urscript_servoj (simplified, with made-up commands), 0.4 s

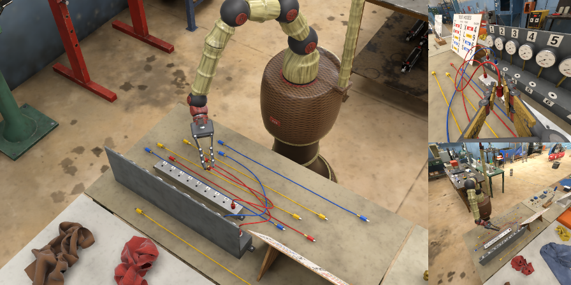R joints 20 27 37 95 94 56 26, 658 13 159, 52 69 -50, 79 -61 -2, 17. Torso joints 277. Base. Camera 1509 977 1792, -44 -48 -76, -69 73 -6
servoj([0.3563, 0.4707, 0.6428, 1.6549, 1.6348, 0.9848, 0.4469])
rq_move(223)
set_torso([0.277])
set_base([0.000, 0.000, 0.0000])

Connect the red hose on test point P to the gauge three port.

servoj([0.1767, 0.5986, 0.7751, 1.5198, 2.2060, 1.2041, 0.2087])
rq_move(255)
set_base([0.000, 0.000, 0.0002])
